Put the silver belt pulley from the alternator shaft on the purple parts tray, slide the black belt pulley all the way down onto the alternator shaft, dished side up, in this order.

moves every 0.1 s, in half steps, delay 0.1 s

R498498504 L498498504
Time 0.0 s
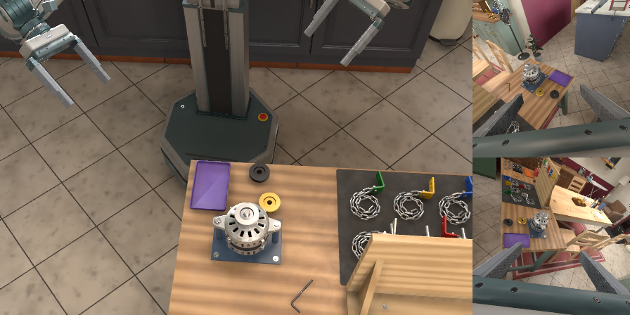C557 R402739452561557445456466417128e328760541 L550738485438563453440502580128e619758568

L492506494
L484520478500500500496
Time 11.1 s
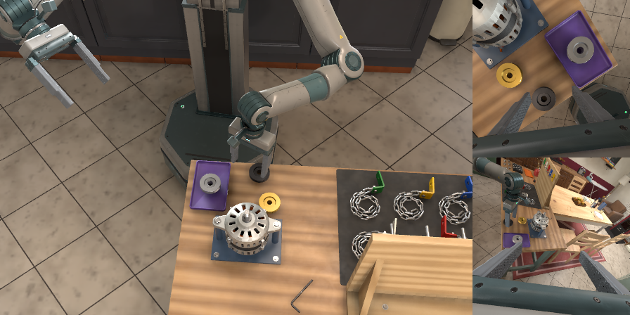C557 R401739452561557445456466417128e327760541 L502825449496600495413499550092e571775505

hold
hold
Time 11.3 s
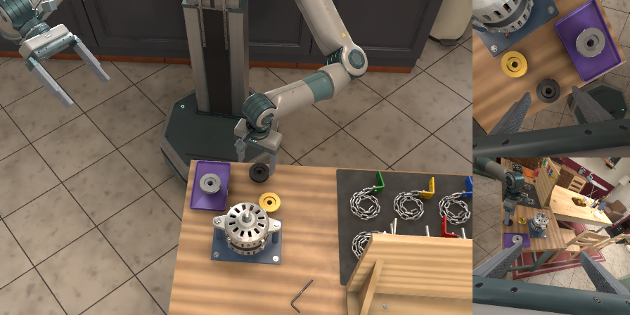C557 R401739452561557445456466417128e327760541 L507826451499600499411500545092e573772505

hold
hold
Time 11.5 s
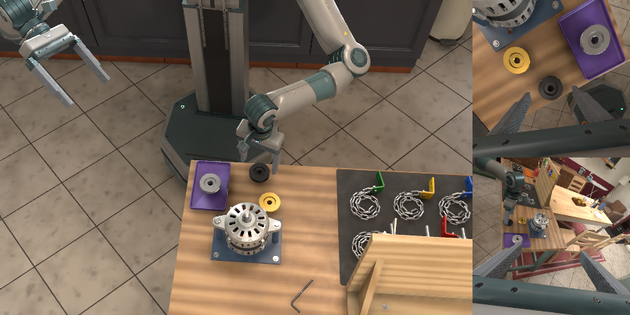C557 R401739452561557445456466417128e327760541 L508826451500600500410500544092e574771504

L502514501500500500497
L502528501500500500495
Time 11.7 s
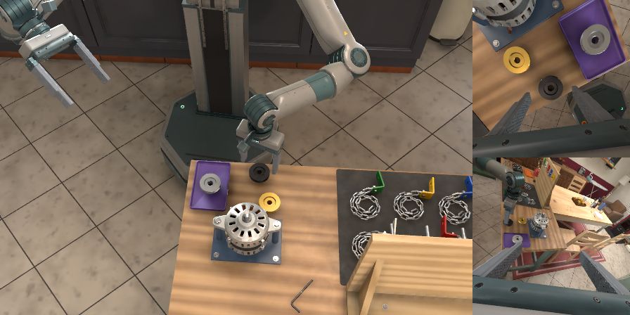C557 R401739452561557445456466417128e327760541 L508826451500600500410500544092e574771504

L502546501
L502552501
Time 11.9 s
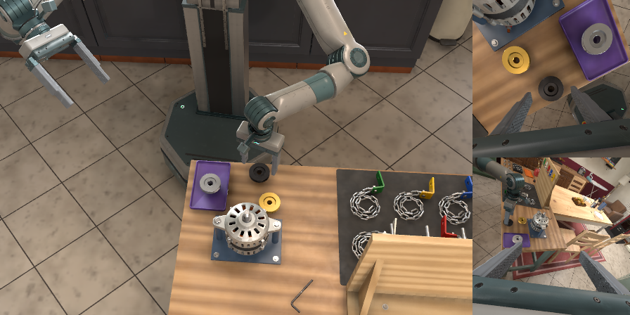C557 R401739452561557445456466417128e327760541 L508828451500600500410500544087e574771505

L500550500
L499540502
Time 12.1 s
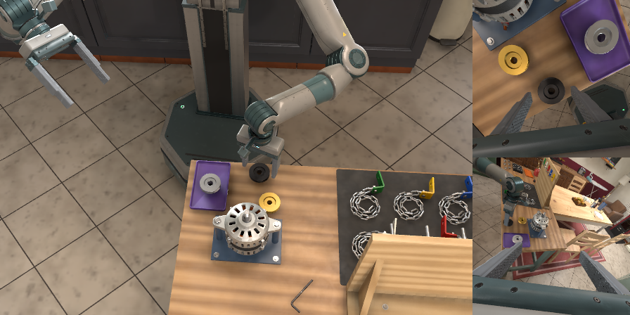C557 R401739452561557445456466417128e327760541 L508833451500600501410500544087e573773506

L501526503
hold
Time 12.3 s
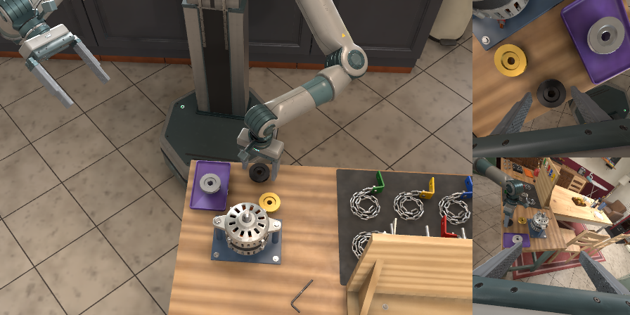C557 R401739452561557445456466417128e327760541 L508836451500600501410500544087e573774506

hold
hold
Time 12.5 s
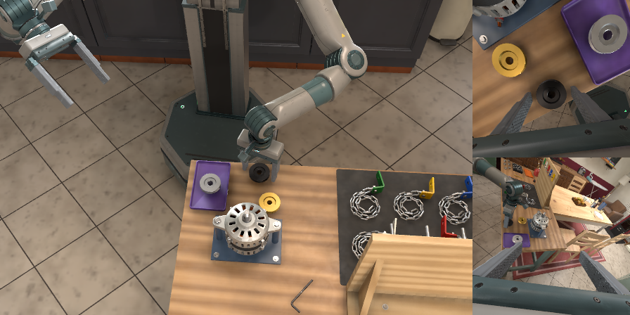C557 R401739452561557445456466417128e327760541 L509837451500600500410500544087e573775507

hold
L499498502498500499460
L499498502498500499460
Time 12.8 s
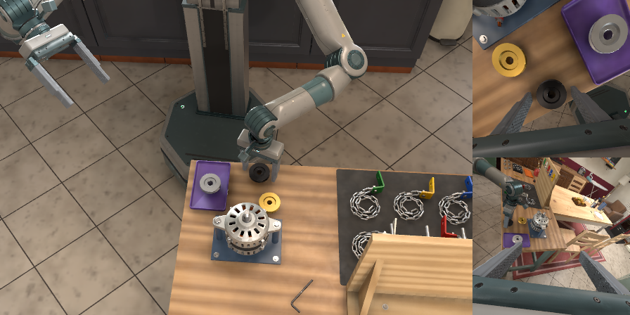C557 R401739452561557445456466417128e327760541 L509837451500600500410500544087e573775507

L499498502500500500460
L499498502500500500490
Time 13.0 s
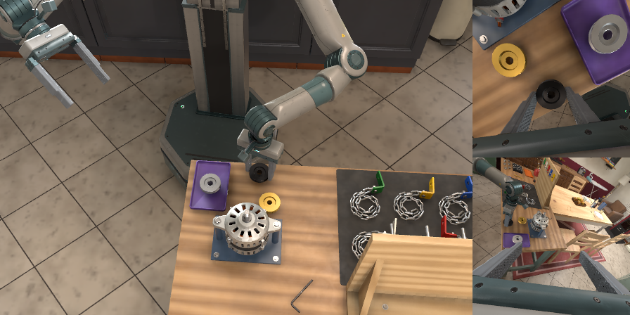C557 R401739452561557445456466417128e327760541 L508837451500600500410500544065e573775507

L500486500500500500490
L499466502500500500490
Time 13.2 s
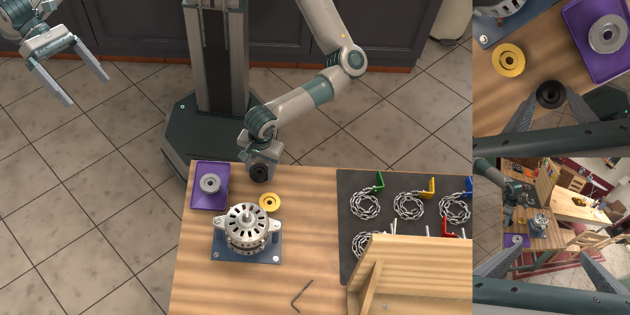C557 R401739452561557445456466417128e327760541 L508837451500600500410500544065e573775507

L499440497
L498420490
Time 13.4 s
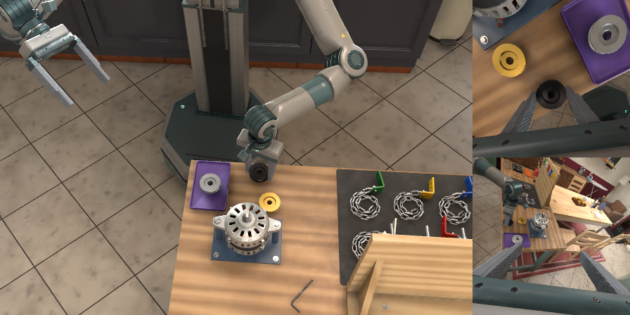C557 R401739452561557445456466417128e327760541 L508836451500600500410500544065e573774506

L495406472500498500500
L491398450500496500500e481438444
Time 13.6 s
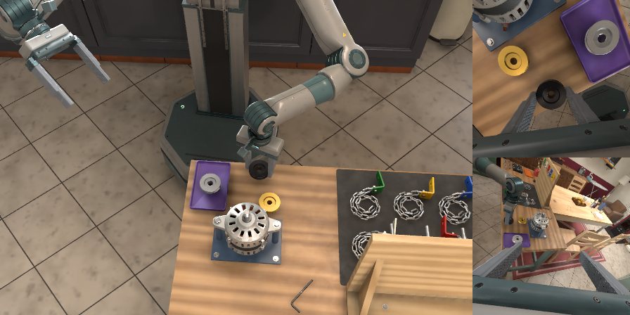C557 R401739452561557445456466417128e327760541 L508831450500600500410500544065e573772505

L487394431500494500500e476416431
L486394417500492500500e469404425
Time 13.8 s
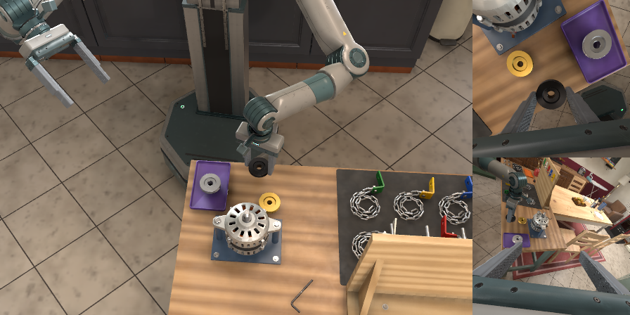C557 R401739452561557445456466417128e327760541 L508823447500600500410500543065e572769502

L484392412500492500500e464398428
L484392412499490502500e457404433
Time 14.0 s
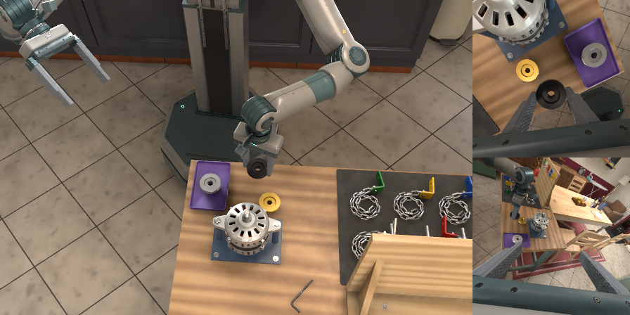C557 R401739452561557445456466417128e327760541 L506815441500600500409500541065e570761496

L485392410497490501500e447408436
L484396408497490501500e441408439
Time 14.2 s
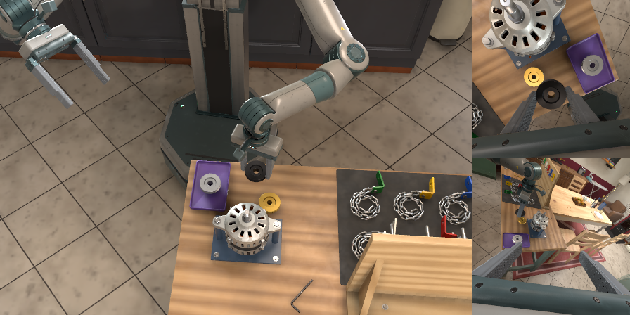C557 R401739452561557445456466417128e327760541 L505807433500600501408500539065e567753490

L483400403498492499500e430406441
L482408396498492499500e416410443
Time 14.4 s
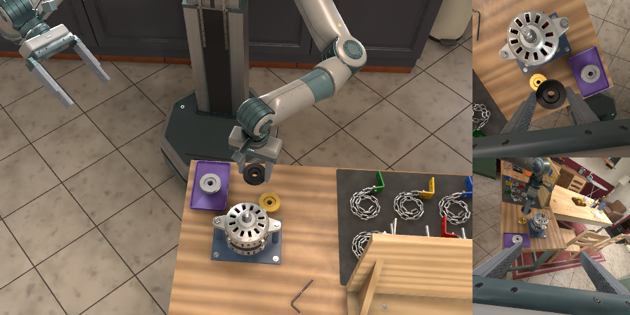C557 R401739452561557445456466417128e327760541 L504799426500600501407500536065e563746486

L482420392498492499500
L480438386498492499500
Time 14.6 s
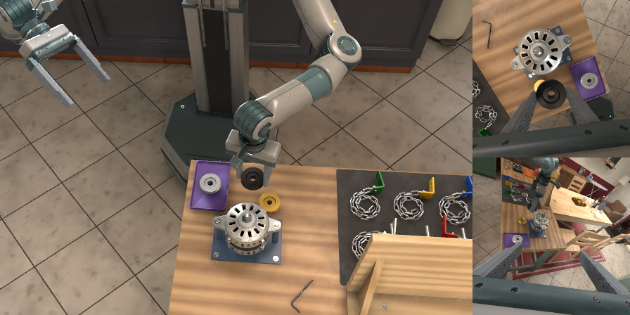C557 R401739452561557445456466417128e327760541 L502791418500600501406500534065e557739481

L482464396
L485492415496494498500
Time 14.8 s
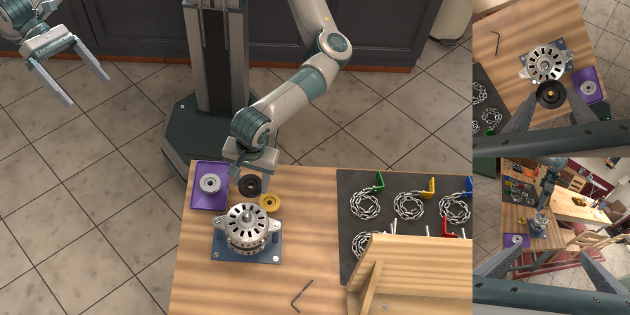C557 R401739452561557445456466417128e327760541 L500786409500600501405499532065e549733477

L490516443
L496534470
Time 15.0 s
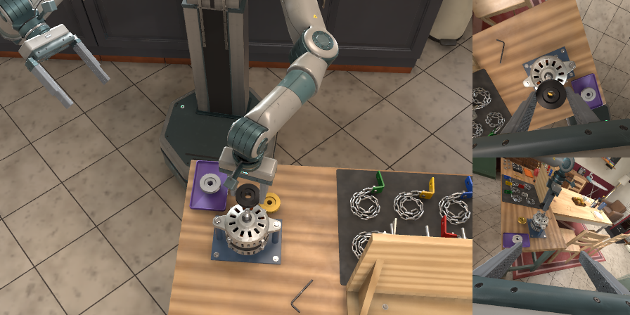C557 R401739452561557445456466417128e327760541 L499784401500600502405499531065e540728475

L500534489
hold
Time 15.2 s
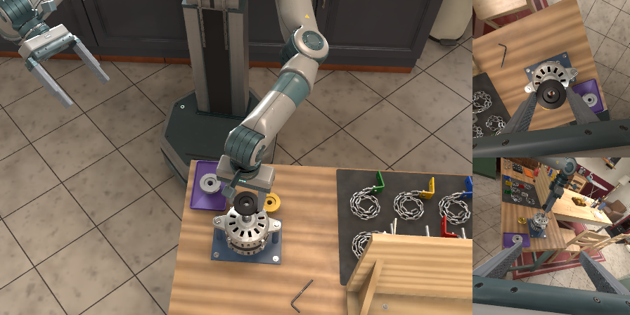C557 R401739452561557445456466417128e327760541 L498786397500600501405500530065e535727474

L503510503
hold
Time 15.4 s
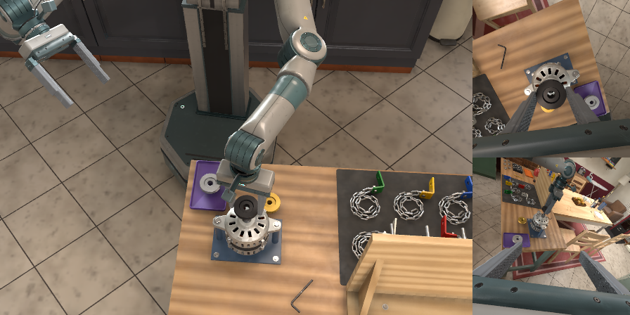C557 R401739452561557445456466417128e327760541 L498789396500600500405500530065e535729474

hold
hold
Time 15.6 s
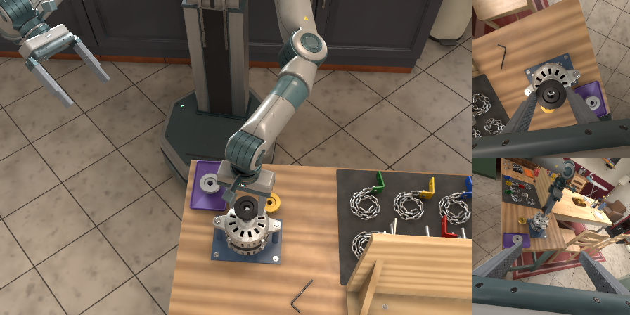C557 R401739452561557445456466417128e327760541 L498790396500600500405500530065e535729474

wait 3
L502496505
hold
hold
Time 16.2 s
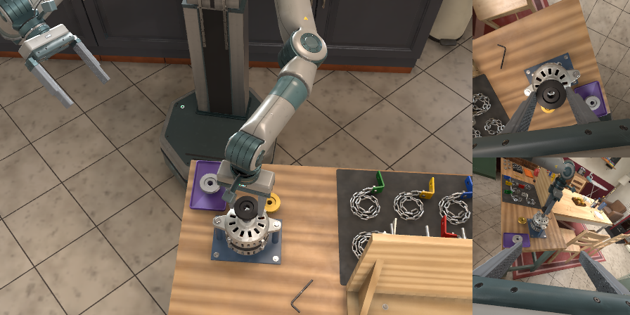C557 R401739452561557445456466417128e327760541 L498790396500600500405500530065e535729474

hold
hold
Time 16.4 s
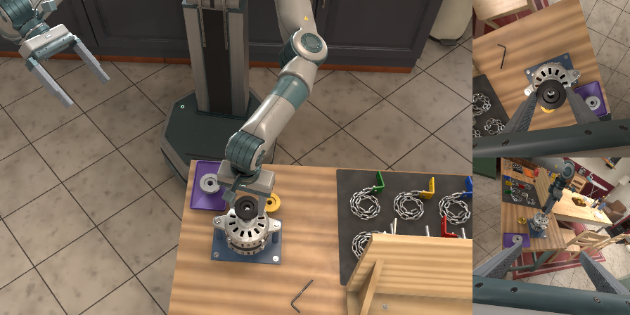C557 R401739452561557445456466417128e327760541 L498790397500600500405500530065e535729474

L500498504
L500502504
L500508504
L501510503
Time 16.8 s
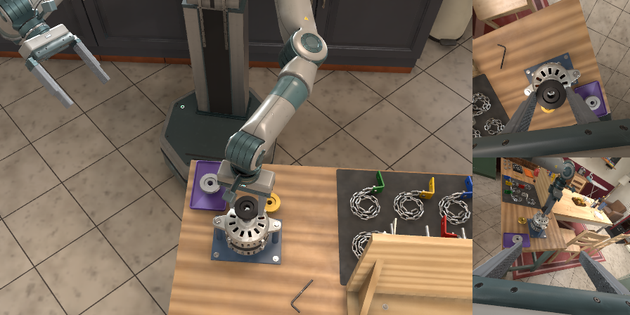C557 R401739452561557445456466417128e327760541 L498790397500600500405500530065e535729474

L501512503
L501512503
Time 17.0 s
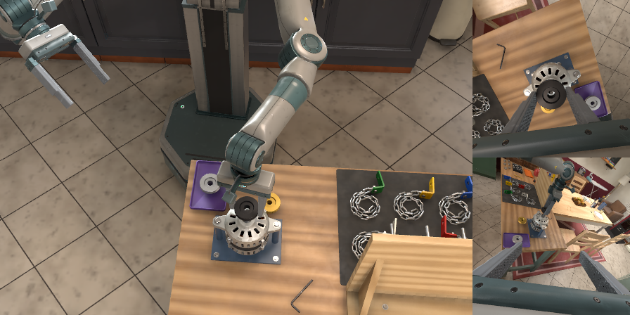C557 R401739452561557445456466417128e327760541 L498791397500600500405500530065e535730474

L500512504
L502510505
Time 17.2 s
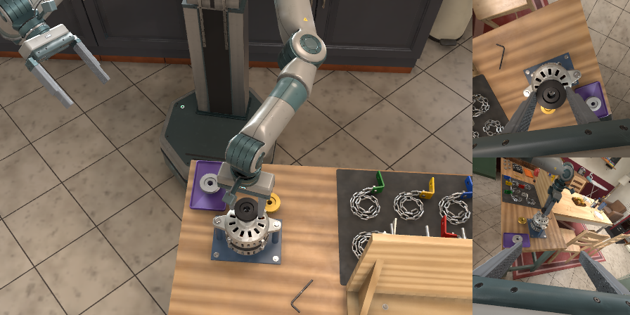C557 R401739452561557445456466417128e327760541 L498793396500600500405500530065e535730474

L502510505
L503510503
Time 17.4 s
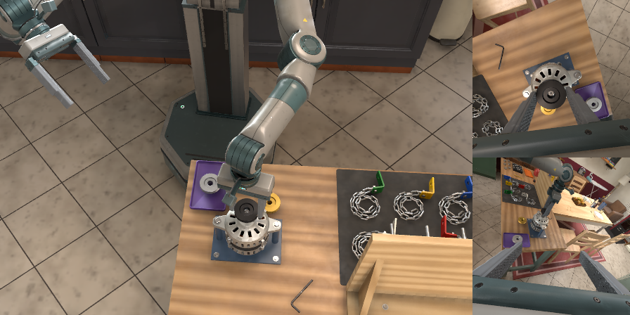C557 R401739452561557445456466417128e327760541 L498794397500600500405500530065e535731474

L500512504
L500512504502500501500
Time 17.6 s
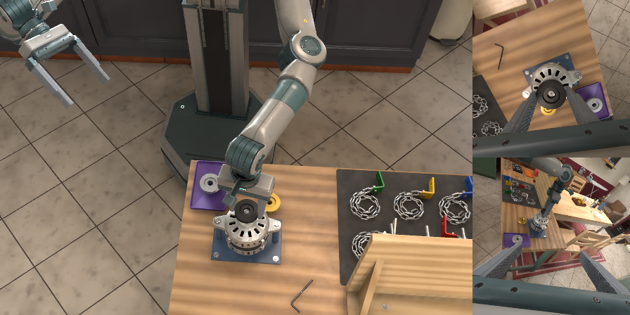C557 R401739452561557445456466417128e327760541 L498795396500600500405500530065e535732474

L500512504
L502514505
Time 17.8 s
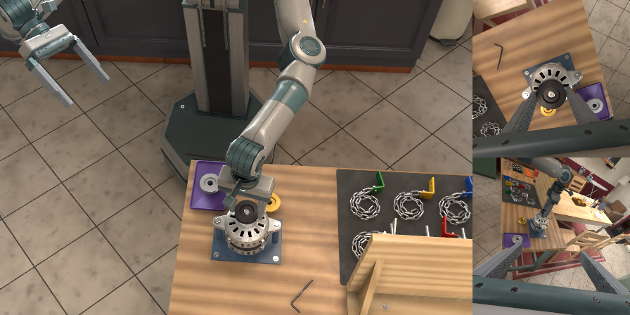C557 R401739452561557445456466417128e327760541 L498796396500600500405500530065e534732474

L502512505
L502512505
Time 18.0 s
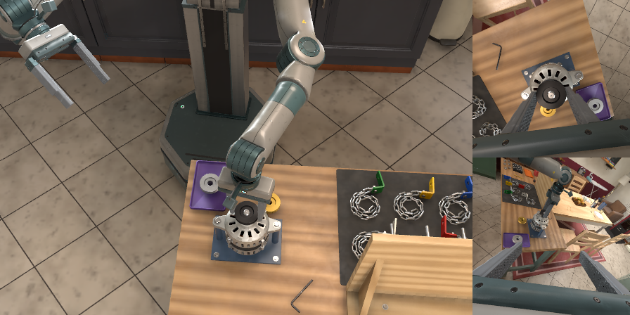C557 R401739452561557445456466417128e327760541 L498797396500600500405500530065e534733474

L502512505
L502514505
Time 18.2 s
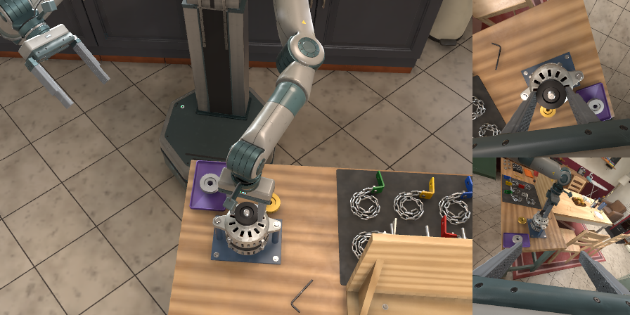C557 R401739452561557445456466417128e327760541 L498798396500600500405500530065e534733475

L502512505
hold
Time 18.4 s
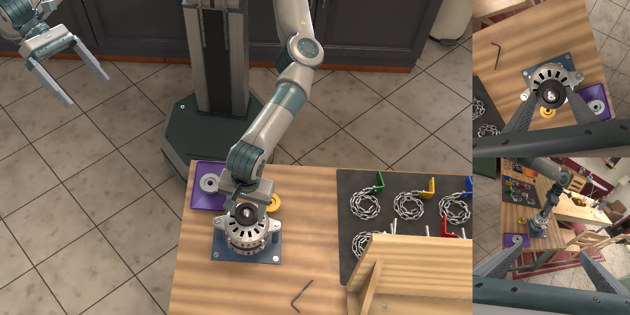C557 R401739452561557445456466417128e327760541 L498800396500600500405500530065e533734475

hold
L502506505500500500500
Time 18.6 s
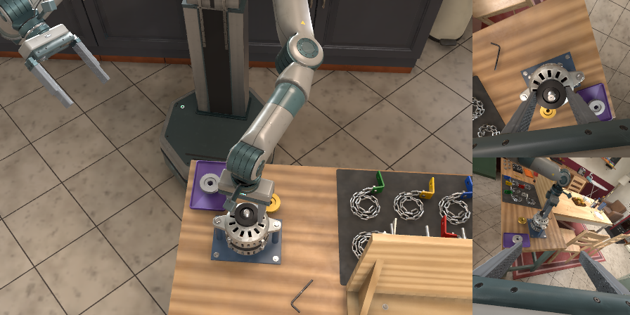C557 R401739452561557445456466417128e327760541 L498800396500600500405500530065e533734475

hold
hold
L502502505500500500510
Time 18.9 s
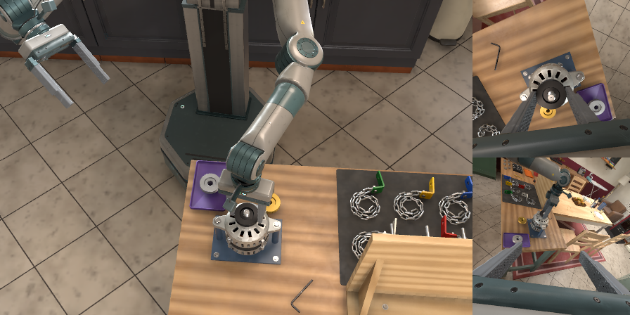C557 R401739452561557445456466417128e327760541 L498800396500600500405500530065e533734475

L502500505500500500523
L501494503
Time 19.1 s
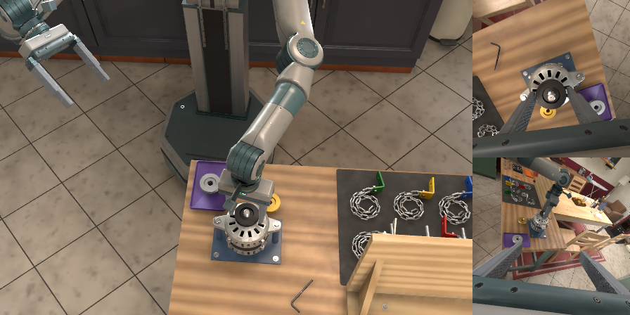C557 R401739452561557445456466417128e327760541 L498800397500600500405500530075e533734475

L501486503499500502504
L500470504495500502500
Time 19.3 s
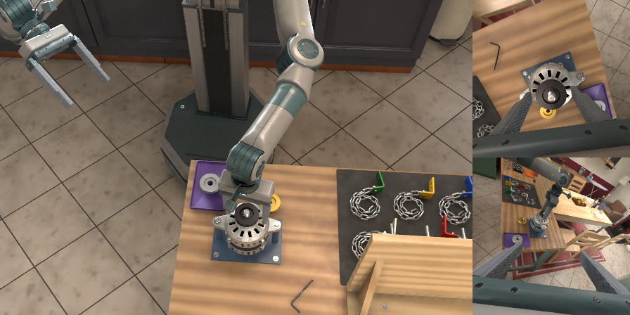C557 R401739452561557445456466417128e327760541 L498800396500600500405500530088e534734475

L501446503490500502504
L501418503482500505500
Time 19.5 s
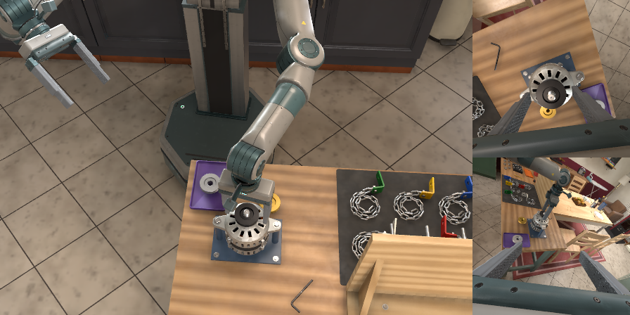C557 R401739452561557445456466417128e327760541 L498799396500600500405500530092e534734475

L502396505475500507500
L505384513467500510500
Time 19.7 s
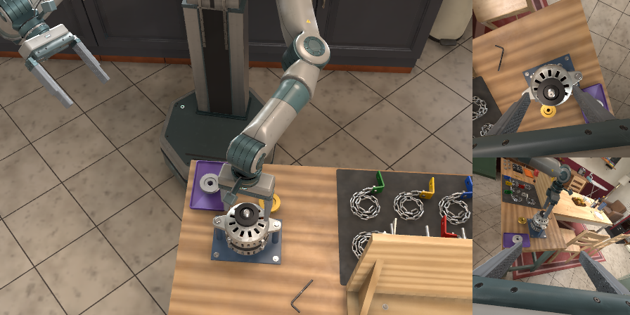C557 R401739452561557445456466417128e327760541 L498794396499600496405500530096e539732475

L505382518462500512500
L506398520467500512500
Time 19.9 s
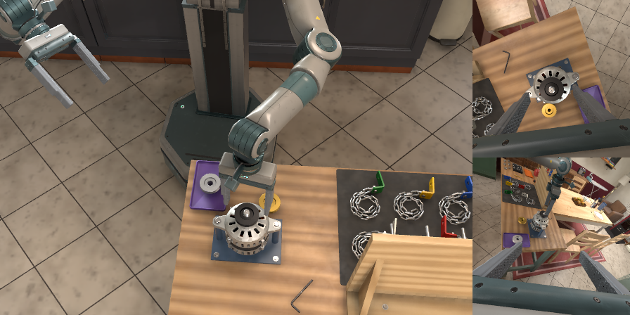C557 R401739452561557445456466417128e327760541 L498785397497599488405501530096e547731476

L505422518474500510500
L501452512484500506500
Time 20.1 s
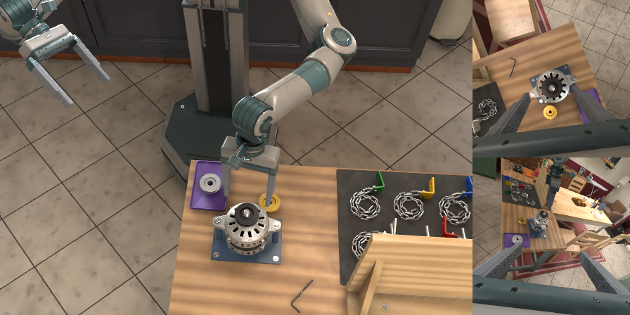C557 R401739452561557445456466417128e327760541 L499776398494597477404501530096e555730479

L499476506
hold
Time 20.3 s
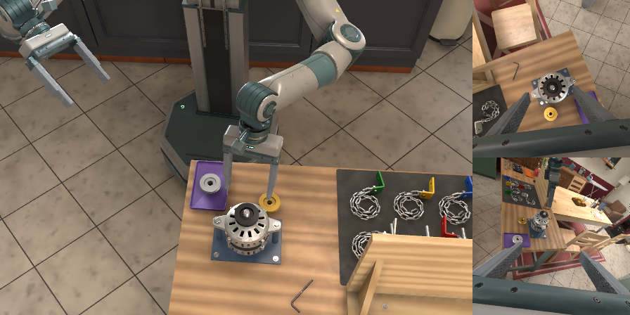C557 R401739452561557445456466417128e327760541 L499771399492595471404500529096e560729480

hold
hold
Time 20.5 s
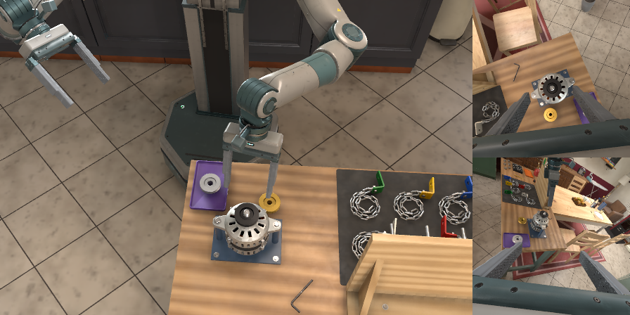C557 R401739452561557445456466417128e327760541 L499770399491595470404500529096e560729480

hold
hold
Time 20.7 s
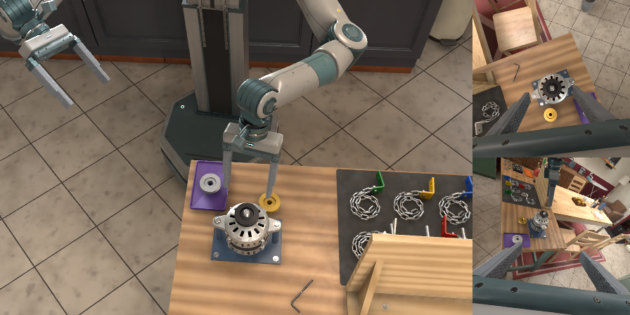C557 R401739452561557445456466417128e327760541 L499770399491595470404500529096e560729480

hold
L501498503
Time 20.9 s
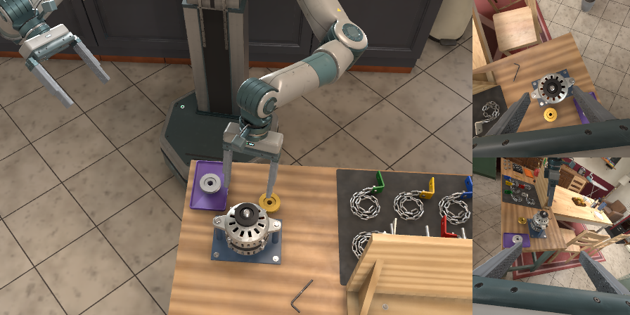C557 R401739452561557445456466417128e327760541 L499770399491595470404500529096e560729481

hold
hold
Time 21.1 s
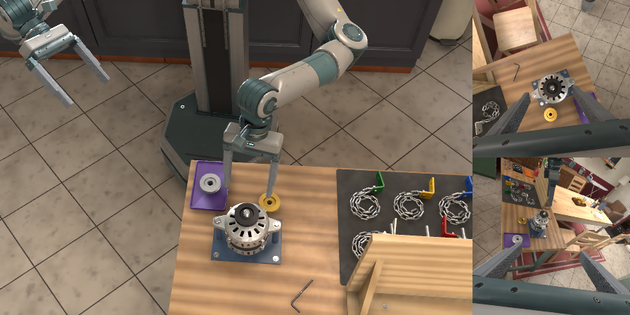C557 R401739452561557445456466417128e327760541 L499770399491595470404500529096e560729481

hold
hold
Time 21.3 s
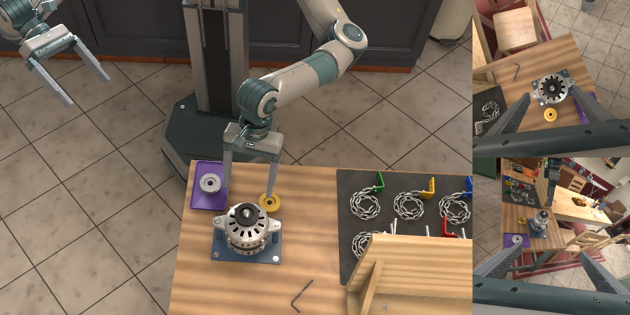C557 R401739452561557445456466417128e327760541 L499770399491595470404500530096e560729481

done
